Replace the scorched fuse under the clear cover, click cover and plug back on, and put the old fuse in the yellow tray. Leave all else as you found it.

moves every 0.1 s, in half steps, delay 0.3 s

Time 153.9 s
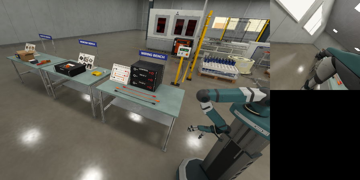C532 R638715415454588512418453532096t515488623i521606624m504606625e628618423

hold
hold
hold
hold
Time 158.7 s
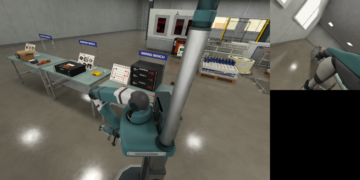C532 R440715409458588522428453550096t515488623i521606624m504606625e435618419

B577499488
B577499488
B576499488
B574499488
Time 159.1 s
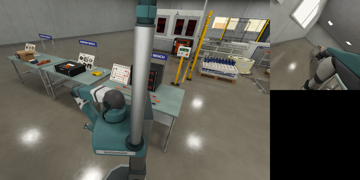C532 R407715412459588524430453553096t515488623i521606624m504606625e404618422

B573499488
B572499488
B570499489
B568499489
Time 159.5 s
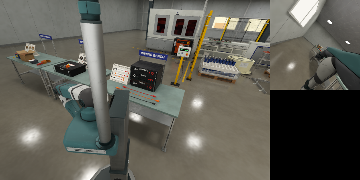C532 R377715417460588525432453556096t515488623i521606624m504606625e374618427

B567499490
B565499490
B563499490
B561499490
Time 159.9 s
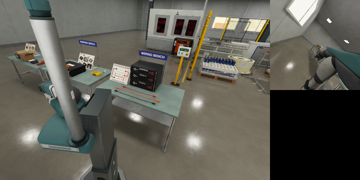C532 R350715422461588527434453558096t515488623i521606624m504606625e346618432

B558500492
B555500492
B553500491
B550499491
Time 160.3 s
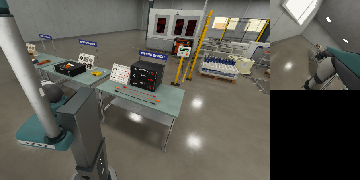C532 R325715427462588528435453560096t515488623i521606624m504606625e322618438

B547500492
B544500493
B542500493
B539500493
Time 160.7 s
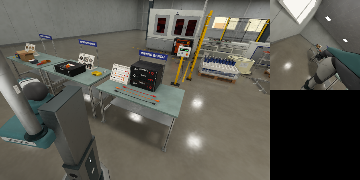C532 R305715432462588529437453562096t515488623i521606624m504606625e301618443

B536500494
B532500494
B529500494
B526500496
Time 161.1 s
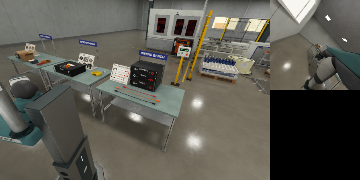C532 R288715436463588530438453563096t515488623i521606624m504606625e284618447

B523500496
B519500496
B515500497
B512500498
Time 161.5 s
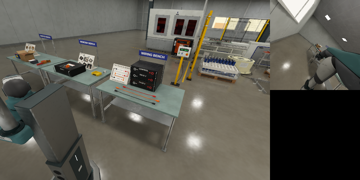C532 R278715439463588530439453563096t515488623i521606624m504606625e273618451

B509500498
B506500498
hold
B502500498
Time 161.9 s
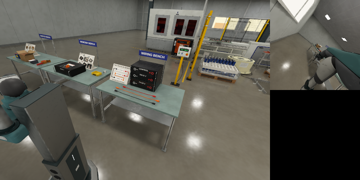C532 R272715441463588530439453564096t515488623i521606624m504606625e267618453

B505500496
B510500493
B515500490
B519500488
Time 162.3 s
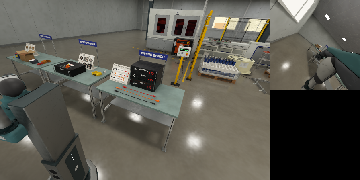C532 R271714442463588530440453564096t515488623i521606624m504606625e265618453

B523500486
B527499484
B531499481
B534499480
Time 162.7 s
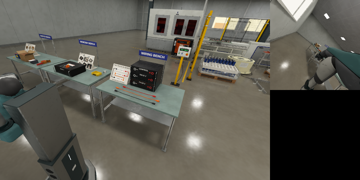C532 R266715445464588532441453566096t515488623i521606624m504606625e261619456

B538499478
B542499474
B546499472
B549499470
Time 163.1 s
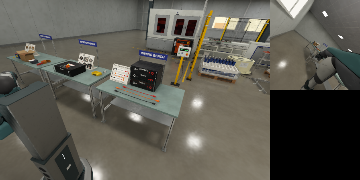C532 R256715452466588534445453569096t515488623i521606624m504606625e253619463

B552498467
B555498464
R501500502 B558498464
B561498463
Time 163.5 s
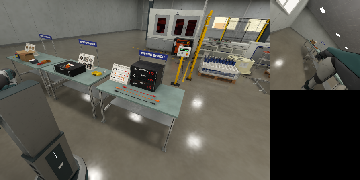C532 R242715464469588536451453573096t515488623i521606624m504606625e240619475

B564498460
B566497459
B568497457
B570497457
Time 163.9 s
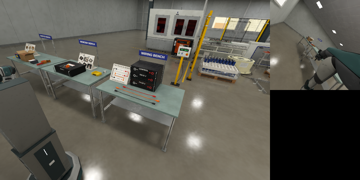C532 R227715480474588540460453578096t515488623i521606624m504606625e227618491

B572497456
B574497454
B575496453
B577496452
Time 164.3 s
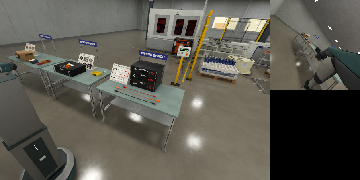C532 R211715501479588543470453583096t515488623i521606624m504606625e212618512

B577496453
B578497454
B578496452
B579496450
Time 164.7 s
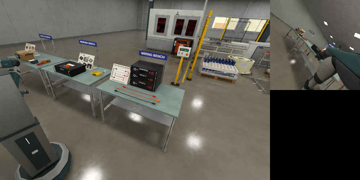C532 R197715527485588545482453586096t515488623i521606624m504606625e200618537

B579496451
B579496453
B579496451
B579496452
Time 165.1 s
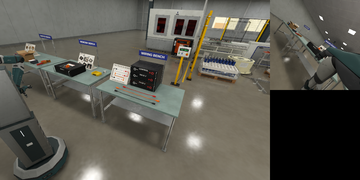C532 R186715555492588547495453588096t515488623i521606624m504606625e191618564

B577496453
B576496454
B575497455
B573497456
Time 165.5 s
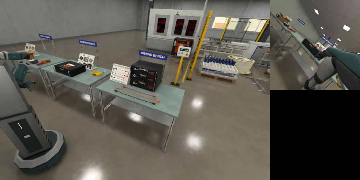C532 R180715584499588547507453588096t515488623i521606624m504606625e185618593

B572497456
B570497457
B568497459
B566497460
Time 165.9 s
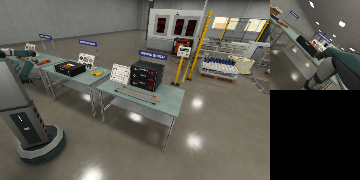C532 R177715613505588547519453586096t515488623i521606624m504606625e184618621

B563498463
B560498465
B558498465
B555498467
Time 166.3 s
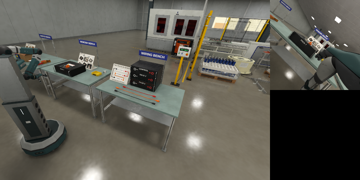C532 R179715639511588546530453583096t515488623i521606624m504606625e186618646

B552498469
B548499471
B545499474
B542499476
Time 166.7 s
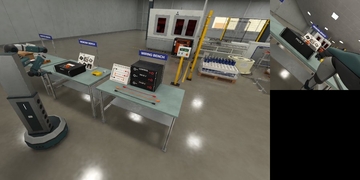C532 R182715661516588545539453579096t515488623i521606624m504606625e191618668

B538499477
B534499480
B530499483
R499500498 B527500486
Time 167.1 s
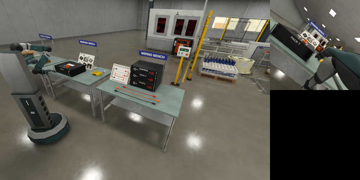C532 R187715677519588543545453576096t515488623i521606624m504606625e196618684

B523500488
B518500489
B514500490
B510500493
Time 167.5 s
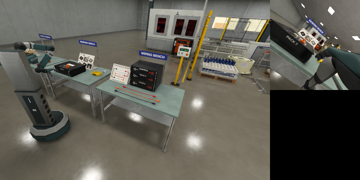C532 R190715688521588542549453574096t515488623i521606624m504606625e200618695

B506500495
hold
hold
B500500500
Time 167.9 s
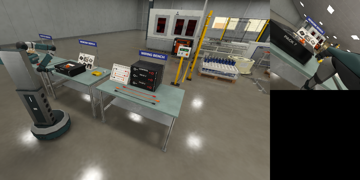C532 R192715693522588542550453572096t515488623i521606624m504606625e202619700

Rm500497500
Ri498500500m500480498
Ri496500500m500453483
Ri495500500m502445459
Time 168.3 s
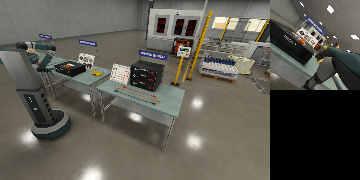C532 R192715693522588542550453572096t515488623i521606624m504606625e202619701

Rm502461454
Ri498500500m502485468
hold
Rm500500496
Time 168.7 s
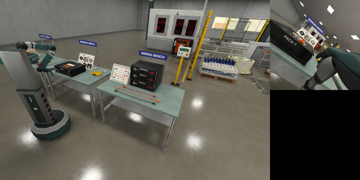C532 R192715693522588542550453572075t515488623i517605624m505551596e202619701

hold
B500500497
B499500491
B498500481
B498500471
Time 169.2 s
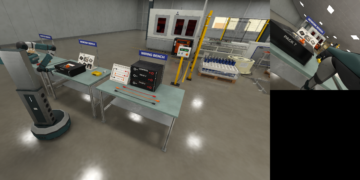C532 R192715693522588542550453572072t515488623i516605624m506544575e202619701

B497500462
B497500455
R502500499 B496500447
B495500440
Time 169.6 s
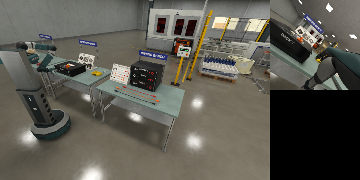C532 R195715691524588541554453570072t515488623i516605624m506544575e206619698

B494500433
R499500498500500500500 B494500428
B494500423
R500500500 B494500419
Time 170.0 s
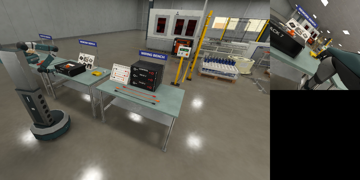C532 R206715683530588537564453561072t515488623i516605624m506544575e218618688

B493501416
B493501415
B493501414
B493501413
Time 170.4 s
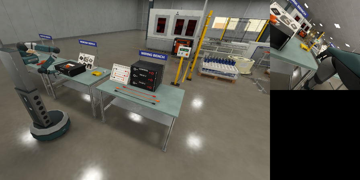C532 R219715668537588529575453546072t515488623i516605624m506544575e232619671

B493500415
B493500417
B493500420
B494500424
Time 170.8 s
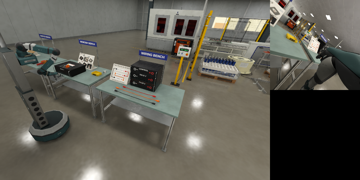C532 R230715649543588519584453526072t515488623i516605624m506544575e243619649

B494500429
B495500435
B495500441
B496500449
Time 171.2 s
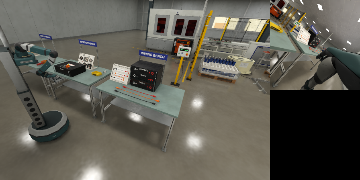C532 R235715628547588509588453506072t515488623i516605624m506544575e248619625

B496500457
B497500466
B498500475
B499500484
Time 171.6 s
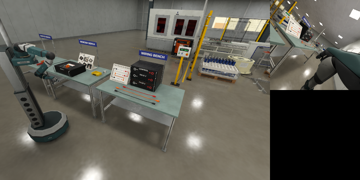C532 R236715613547588500588453491072t515488623i516605624m506544575e248619608

R501500502
hold
hold
hold
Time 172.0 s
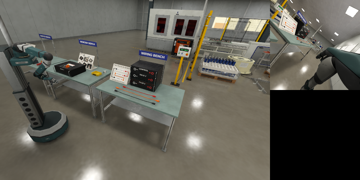C532 R236715605547588497587453483072t515488623i516605624m506544575e247619599

B500500500
R500504500
R500512500e500512500
R500520500e500520500
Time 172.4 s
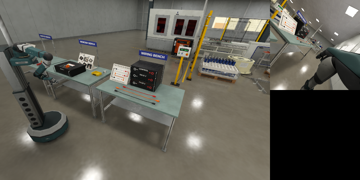C532 R236715606547588497587453483072t515488623i516605624m506544575e247619599

R500528500e500528500
R500536500e500536500
R500544500e500544500
R500552500e498550501
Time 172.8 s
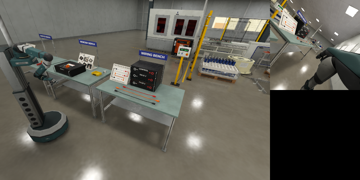C532 R236717605547588497587453483072t515488623i516605624m506544575e247621599

R500544500e498542501
R500536500e500536500
R500538500e500538500
R500540500e501540502
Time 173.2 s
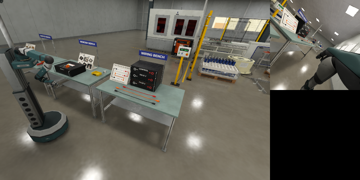C532 R236726605547588497587453483072t515488623i516605624m506544575e247630599

R500536500e501536502
R500534500e501536502
R500540500e500540500
R500542500e500542500
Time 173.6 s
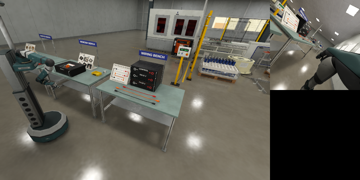C532 R236735605547588496587453483072t515488623i516605624m506544575e247638599

R500540500e500540500
R500538500e501538502
R500538500e501538502
R500540500e501540502
